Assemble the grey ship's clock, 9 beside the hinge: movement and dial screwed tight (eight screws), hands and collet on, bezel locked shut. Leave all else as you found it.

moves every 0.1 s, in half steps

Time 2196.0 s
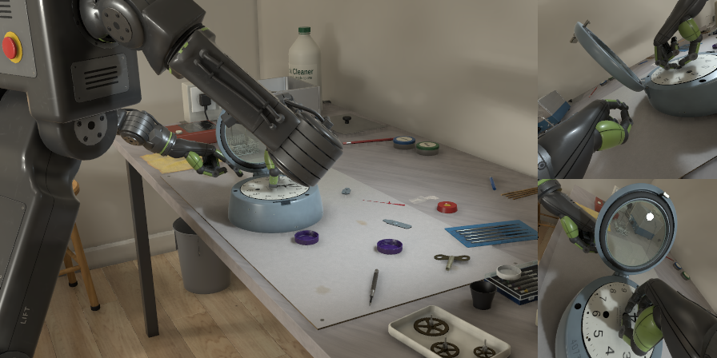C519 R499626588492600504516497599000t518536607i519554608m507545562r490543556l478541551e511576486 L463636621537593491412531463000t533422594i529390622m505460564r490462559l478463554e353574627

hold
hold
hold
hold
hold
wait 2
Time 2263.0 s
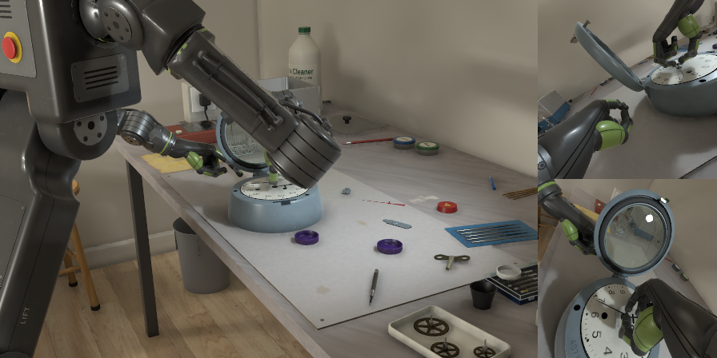C519 R499625588493600505516497599000t517535606i519555608m506544569r490541562l478540556e510577486 L463636621537593491412531463000t533422594i529390622m505460564r490462559l478463554e353574627

hold
hold
hold
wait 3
R498498499501500503500
R500498500501500506500
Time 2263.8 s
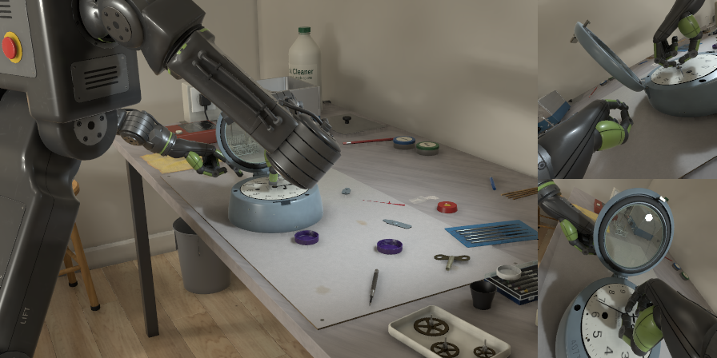C519 R499625588491599505516497599000t517535606i519555608m506544569r490541562l478540556e510577486 L463636621537593491412531463000t533422594i529390622m505460564r490462559l478463554e353574627

R500500500502500508500
R498500499502500508500
R499500497502500508500
R499500497500498507500
hold
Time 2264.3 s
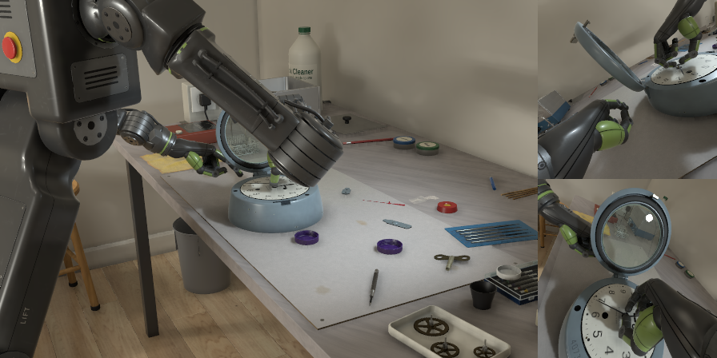C519 R499625588484599505516497599000t517535606i519555608m506544569r490541562l478540556e511576485 L463636621537593491412531463000t533422594i529390622m505460564r490462559l478463554e353574627

hold
hold
hold
hold
hold
hold
hold
hold
R497500501
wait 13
R499498497
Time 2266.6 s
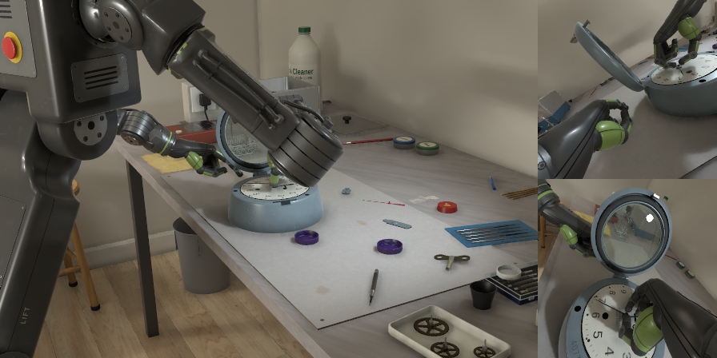C519 R499626588484599505516497599000t517535606i519555608m506544569r490541562l478540556e511576485 L463636621537593491412531463000t533422594i529390622m505460564r490462559l478463554e353574627

hold
hold
hold
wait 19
R498500499
hold
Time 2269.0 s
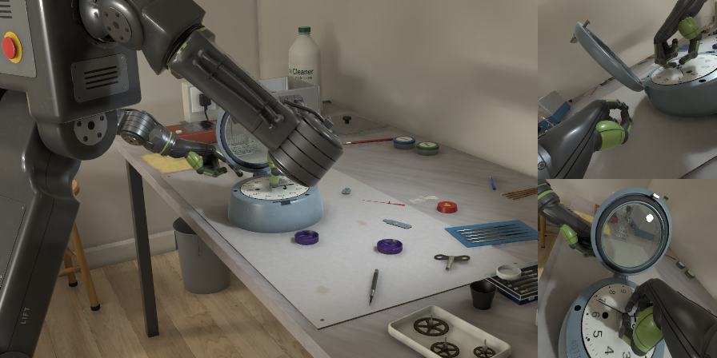C519 R499626588484599505516497599000t517535606i519555608m506544569r490541562l478540556e511576485 L463636621537593491412531463000t533422594i529390622m505460564r490462559l478463554e353574627

hold
hold
hold
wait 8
R498500499
hold
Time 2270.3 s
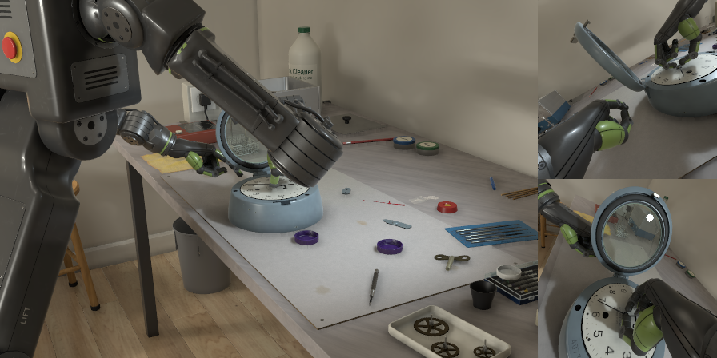C519 R499626588484599505516497599000t517535606i519555608m506544569r490541562l478540556e511576485 L463636621537593491412531463000t533422594i529390622m505460564r490462559l478463554e353574627

hold
hold
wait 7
R498500499
hold
hold
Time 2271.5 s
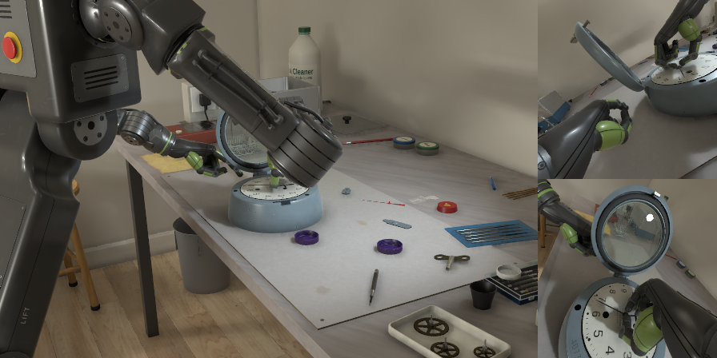C519 R499626588484599505516497599000t517535606i519555608m506544569r490541562l478540556e511576485 L463636621537593491412531463000t533422594i529390622m505460564r490462559l478463554e353574627

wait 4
Rt501504498
Ri500496498m500500499r500500499l500500499
Rm500500498r500500498l500500498
Rm500500497r500501497
hold
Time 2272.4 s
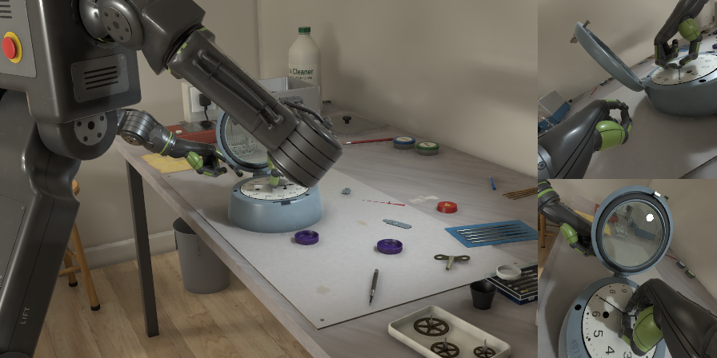C519 R499626588484599505516497599000t518535606i519555608m507544567r490541560l478540554e511576485 L463636621537593491412531463000t533422594i529390622m505460564r490462559l478463554e353574627

Rl501501499
Rm500500499
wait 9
R498500499
hold
hold
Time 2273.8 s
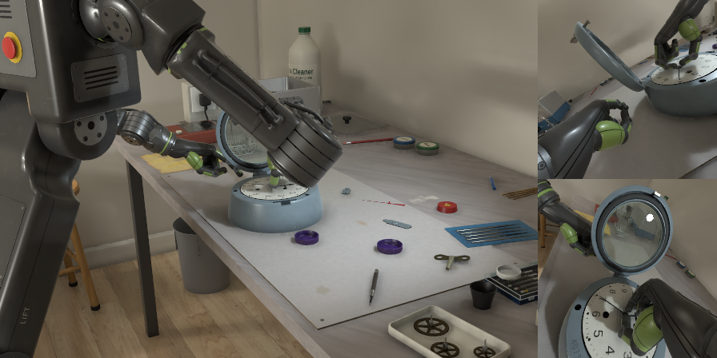C519 R499626588484599505516497599000t518535606i519555608m507544565r490542558l479541553e511576485 L463636621537593491412531463000t533422594i529390622m505460564r490462559l478463554e353574627

Rt500505498i501495497m500500499r500500499l500500499
Rt500506498r500501498
Rt500507497i501494496m500501498l500500498
Rt500508497i501493496
Rt500508496r499500499l500501499
Ri502492495m500500499
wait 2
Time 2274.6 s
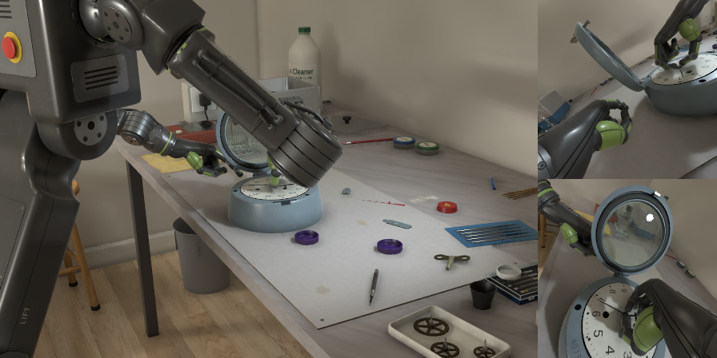C519 R499626587484599505516497599000t518536606i520555608m507545563r489543556l478542551e511576485 L463636621537593491412531463000t533422594i529390622m505460564r490462559l478463554e353574627

Rt501509496
hold
hold
hold
R500502500
hold
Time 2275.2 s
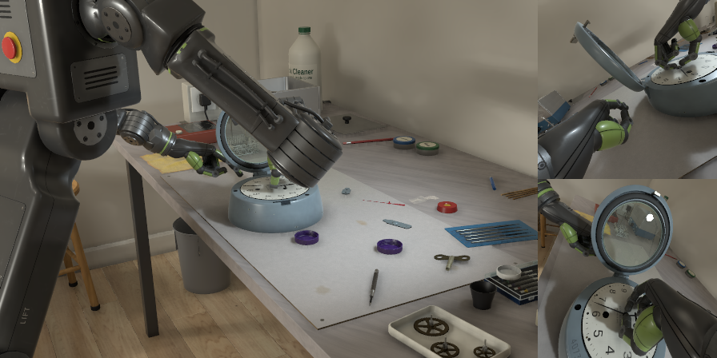C519 R499626588484599505516497599000t517536606i520555608m507545563r489543556l478542551e511576485 L463636621537593491412531463000t533422594i529390622m505460564r490462559l478463554e353574627

hold
hold
hold
hold
hold
hold
R498502499
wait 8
R498504499
hold
hold
hold
hold
hold
Rt502508496
hold
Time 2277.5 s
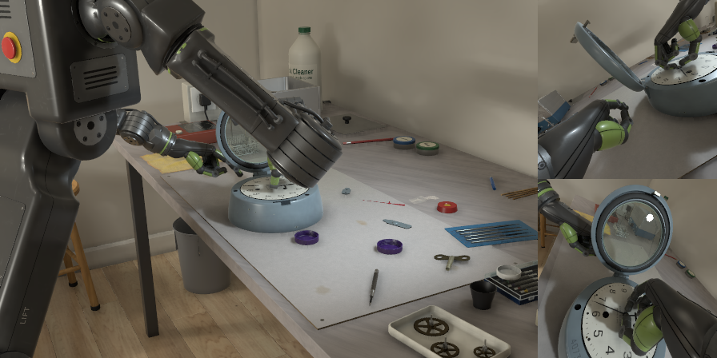C519 R499627588484599506516497599000t518536606i520555608m507545563r489543556l478542551e511576485 L463636621537593491412531463000t533422594i529390622m505460564r490462559l478463554e353574627

hold
R498504499
hold
hold
Rt501511495i501490494
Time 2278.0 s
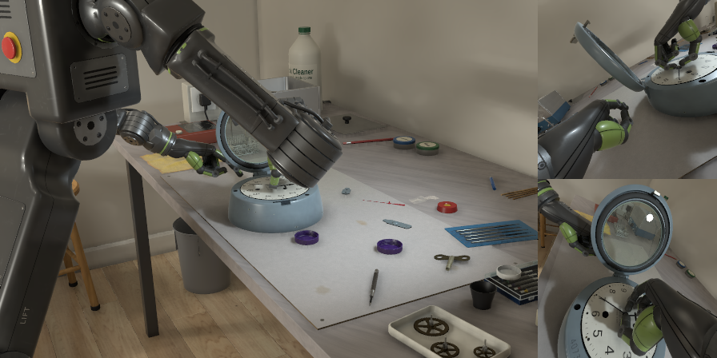C519 R499627588484599506516497599000t519535606i520555608m507545563r489543556l478542551e511576485 L463636621537593491412531463000t533422594i529390622m505460564r490462559l478463554e353574627

Rt502515492i502486491
Rt502516491i502485490
hold
Rt500516491i503486491
Rt498512493i502489493
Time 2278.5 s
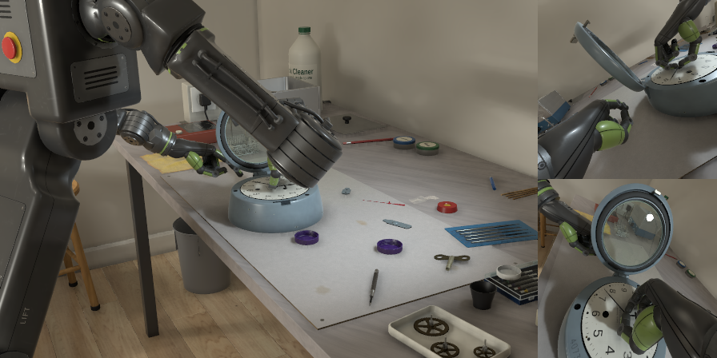C519 R499627588484599505516497599000t521537606i519553607m507545563r489543556l478542551e511576485 L463636621537593491412531463000t533422594i529390622m505460564r490462559l478463554e353574627

Rt498509495i502492495m500500501l500499501
Rt498506497i501495497m500499502r500499501l501499502
Rt498503499i499497499m500499504r500499503l501499502
Rm500499504r500499504l501499503
hold
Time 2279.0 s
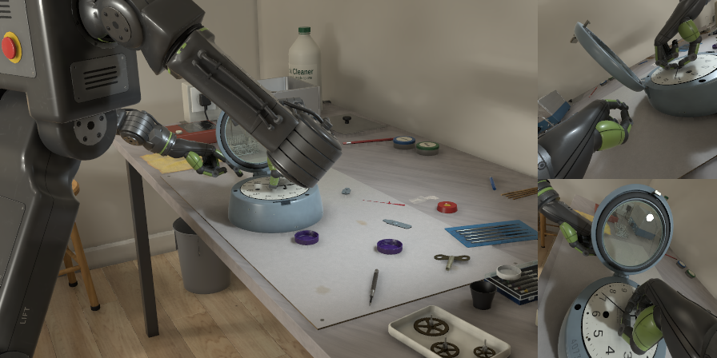C519 R499627588484599505516497599000t519537606i519553607m507544567r490542560l478540554e511576485 L463636621537593491412531463000t533422594i529390622m505460564r490462559l478463554e353574627

Rm500500503r500499502l501499502
hold
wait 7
R498504499
hold
hold
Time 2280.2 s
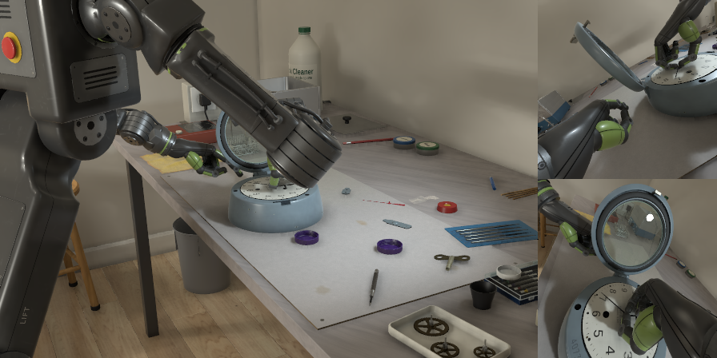C519 R499627588484599506516497599000t519537606i519553608m507544569r490541561l479539555e510576485 L463636621537593491412531463000t533422594i529390622m505460564r490462559l478463554e353574627

hold
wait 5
R498498499
hold
hold
hold
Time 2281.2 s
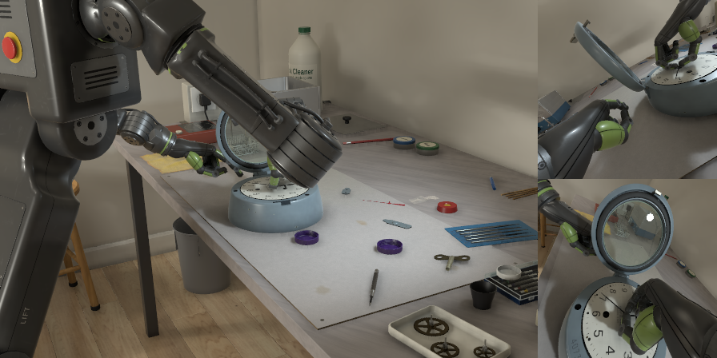C519 R499627588484599505516497599000t519537606i519553608m507544569r490541561l479539555e510576485 L463636621537593491412531463000t533422594i529390622m505460564r490462559l478463554e353574627

R498498499
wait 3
Rt499502498i501498498m500500501r500500501l500500501
Rt499500499i500501499m500500502r500500502
Rt498497500i499506500m500499503r500499503l500500502
Rt499494501i499509500m500499503r500499503l501499502
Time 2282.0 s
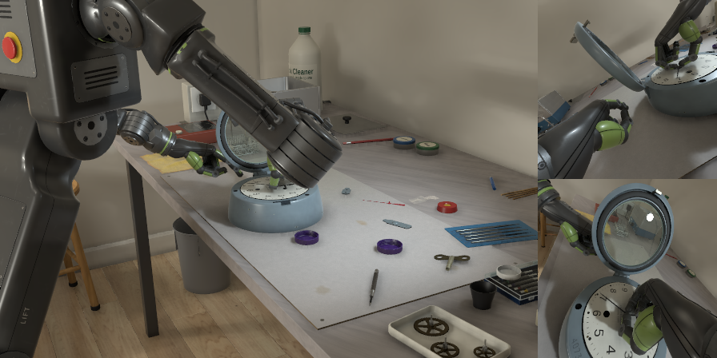C519 R499627588484599505516497599000t518537606i519556607m507543572r490540564l478539557e510576485 L463636621537593491412531463000t533422594i529390622m505460564r490462559l478463554e353574627

Ri499509501m500500502r500500502l500500502
Ri499504500m499501502r500500502l500500502
hold
R498500499
R498502499
R498500499
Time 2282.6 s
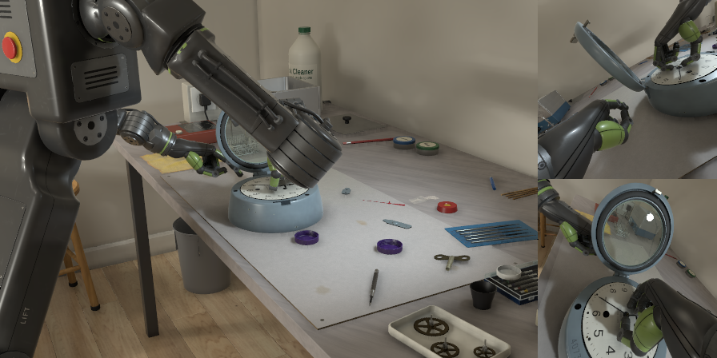C519 R499627588484599505516497599007t518532607i518563608m506544574r490540566l478539559e510576485 L463636621537593491412531463000t533422594i529390622m505460564r490462559l478463554e353574627

hold
hold
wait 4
R498494499
R498490499
R498486499
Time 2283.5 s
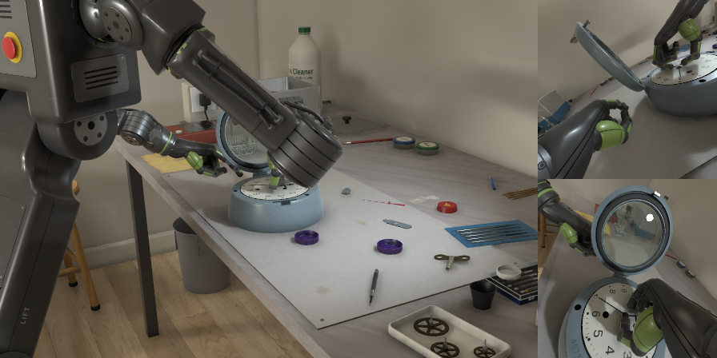C519 R499626588484599505516497599007t518532607i518563608m506544574r490540566l478539559e511576485 L463636621537593491412531463000t533422594i529390622m505460564r490462559l478463554e353574627

R498486499
R500490500
hold
R498498499
hold
R498498496500502500500t499501499
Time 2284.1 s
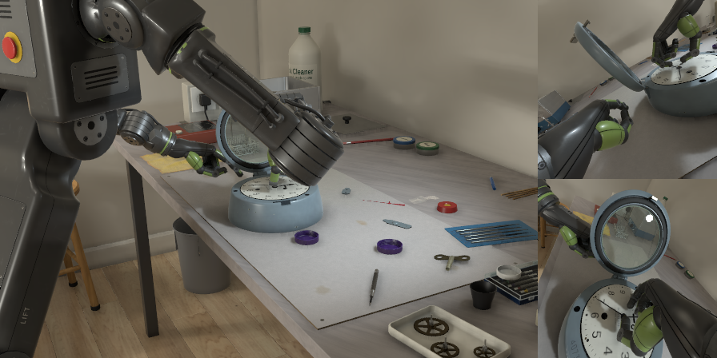C519 R499625588484599505516497599007t518532607i518563608m506544574r490540566l478539559e511575485 L463636621537593491412531463000t533422594i529390622m505460564r490462559l478463554e353574627

R499494494500514500500t500505498i501496499m500500499r500500499l501500499
R502492494499526497500t500501500i500499500m501500500r501500500l501500500
R502492494499530497500t501505498i501495498m500500499r500500499l501500499
R501496491499530497500t500499500i500500501m500500501r500500501l500500501
R503498492499530497500t500503498i501495498m500500499r500500499l500500499
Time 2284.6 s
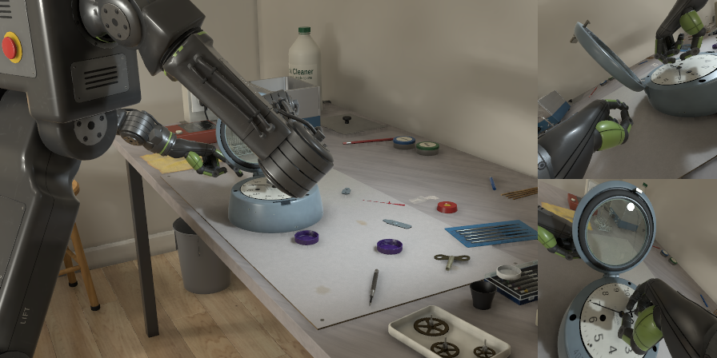C519 R500624586487599509539497592001t518535605i519560607m506543574r490540566l479539559e507579483 L463636621537593491412531463000t533422594i529390622m505460564r490462559l478463554e353574627

R503498492499530497500t499498501i499501501m500500501r500500501l500500501
R503498492499532497500
R503500492499532497500
R503498492498530496500t500499501
R500498493497530498500
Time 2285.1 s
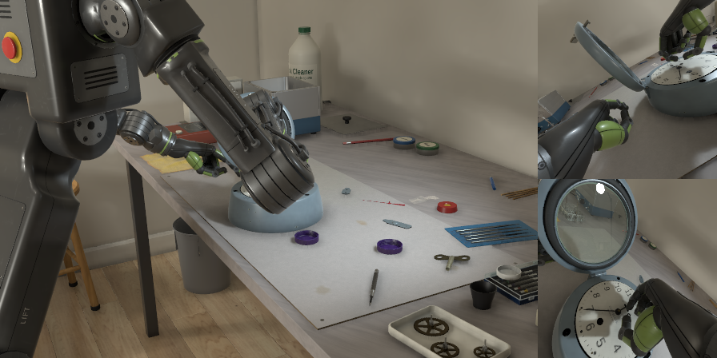C519 R502624584492599511564497577003t517534606i518560608m506543574r490540566l479539560e500585483 L463636621537593491412531463000t533422594i529390622m505460564r490462559l478463554e353574627

R500500493498530499500
R503500492498530499500
R503498492497530498500
R502498494497530498500
R502498494497530498500
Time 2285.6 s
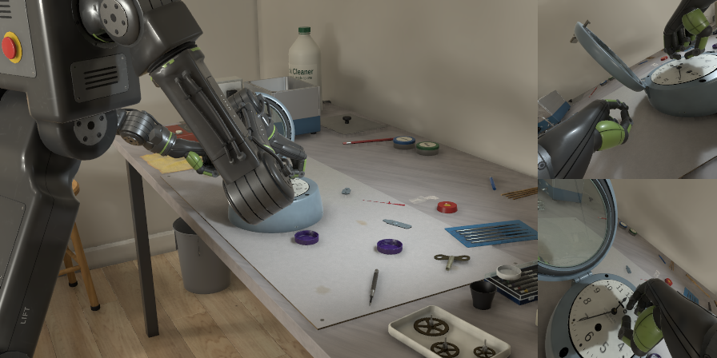C519 R503624582496599511583497555003t517534606i518560608m506543574r490540566l479539560e493591487 L463636621537593491412531463000t533422594i529390622m505460564r490462559l478463554e353574627

R503498492497530498500
R501500491498530496500
R501500491498528499500e484512521
R501498496498518499500
hold
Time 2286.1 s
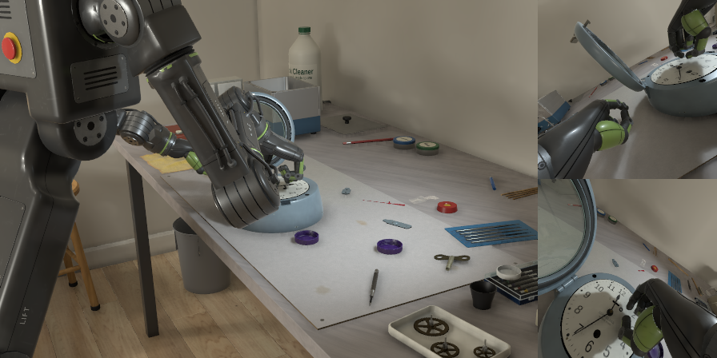C519 R503624581500600510594497535003t517534606i518560608m506543574r490540566l479539560e488595493 L463636621537593491412531463000t533422594i529390622m505460564r490462559l478463554e353574627

R501498498500500500500
R499498497
hold
hold
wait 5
R502504504
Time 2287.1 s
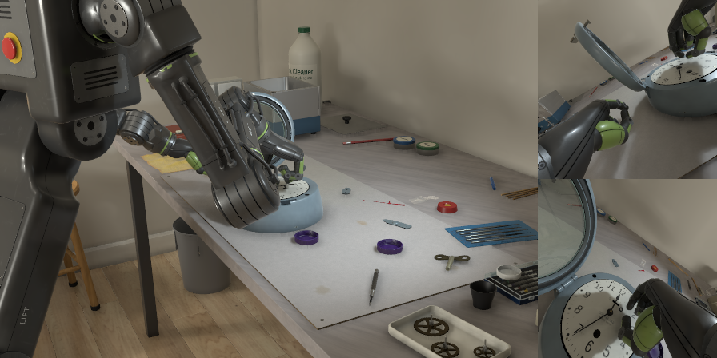C519 R503624581500600510593497535003t517534606i518560608m506543574r490540566l479539560e488595493 L463636621537593491412531463000t533422594i529390622m505460564r490462559l478463554e353574627

R503508509
R502508511
R502508511
R502508508
R501508506
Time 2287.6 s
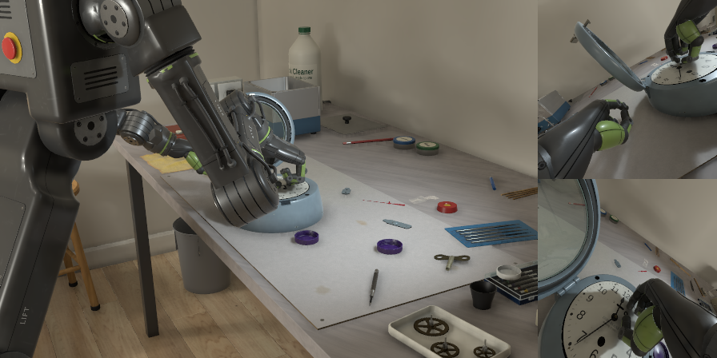C519 R504627584500600509593497535003t517534606i518560608m506543574r490540566l479539560e487595495 L463636621537593491412531463000t533422594i529390622m505460564r490462559l478463554e353574627

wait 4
R499500497
hold
R499502497
hold
R498498499
hold
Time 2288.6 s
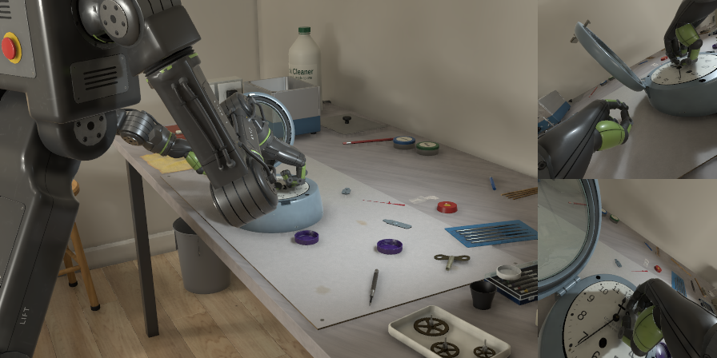C519 R505628584500600509594497535003t518534606i518560608m506543574r490540566l479539560e487595495 L463636621537593491412531463000t533422594i529390622m505460564r490462559l478463554e353574627

Rt500499501
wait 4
R501500498
R501502498
hold
hold
hold
R498502499t500499501
hold
hold
R499504497
hold
hold
Rt500504501i500495500
hold
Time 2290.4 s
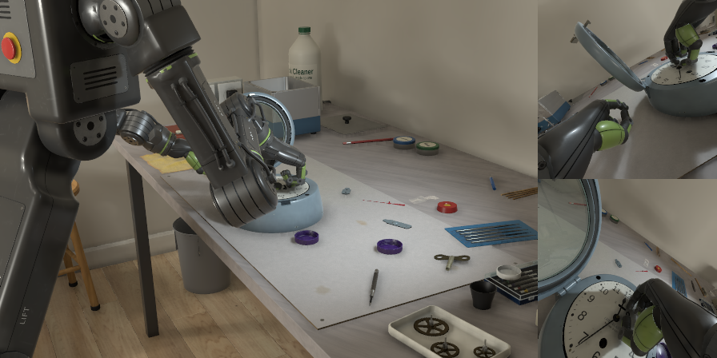C519 R505628584500600510593497535002t517534606i518559608m506543574r490540566l479539560e487595495 L463636621537593491412531463000t533422594i529390622m505460564r490462559l478463554e353574627

R501502498t500504500i501495500
Ri501495500
Rt500498500i500499500
Rt500501498i500498498m500500498r500500498l500501498
Ri500498498m500500497r500500497l501500497
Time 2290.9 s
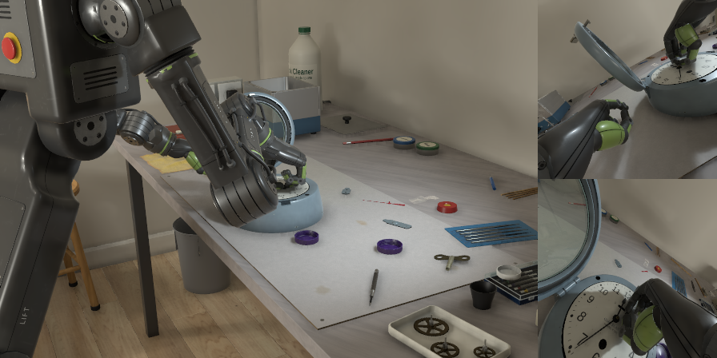C519 R505628584500600510593497535000t517536606i519555608m506543574r490540566l479539559e487595495 L463636621537593491412531463000t533422594i529390622m505460564r490462559l478463554e353574627

Rt501504499i501497499m500500497r500500497l501500497
Rm500500497r500500497l501500497
Rm500500497r500500497
Rm500500497r500500497l500500498
R498502499
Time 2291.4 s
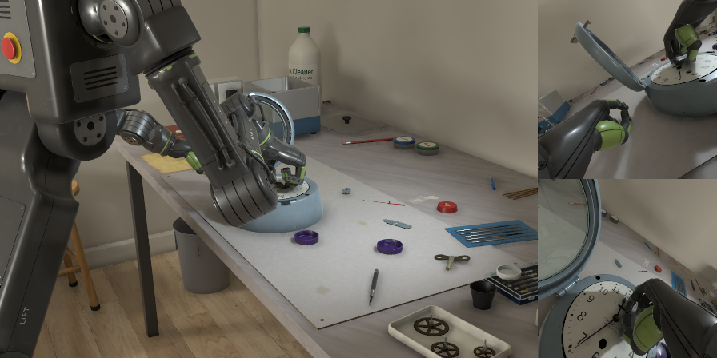C519 R505628584500600510594497535000t518537606i519555608m506544568r490540561l479539555e487595495 L463636621537593491412531463000t533422594i529390622m505460564r490462559l478463554e353574627

Ri500496498m500500497r500501498l500501498
hold
hold
R498494499t500503499m500501498r499501498l500501499
R498490499t500502499i500497499m500501499r499501499
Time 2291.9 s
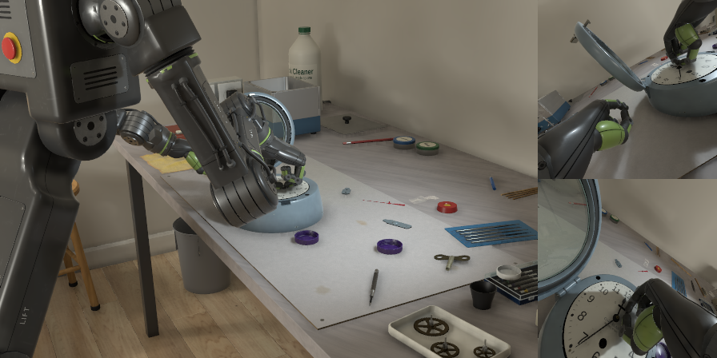C519 R505627584500600509593497535000t518536606i519555608m506544565r490541558l479541553e487595495 L463636621537593491412531463000t533422594i529390622m505460564r490462559l478463554e353574627

Rm500500501l500500501
R499496497t500502499m500500502r500500501
Ri500498499m500500502r500500502
Rm500500502l501499501
Rm500500502l501499501
Rr500500501
Rt500501499m500500501l500500501
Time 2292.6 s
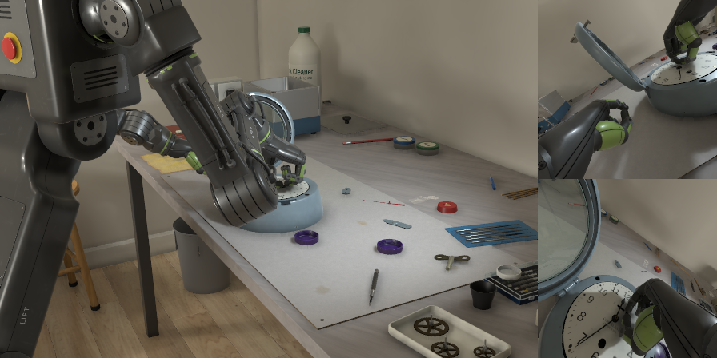C519 R505627584500600510593497535000t518536606i519555608m506544568r490541560l479540555e487595495 L463636621537593491412531463000t533422594i529390622m505460564r490462559l478463554e353574627

R498496499m500500501r500500501
hold
R498494499t500502499m500500501
hold
hold
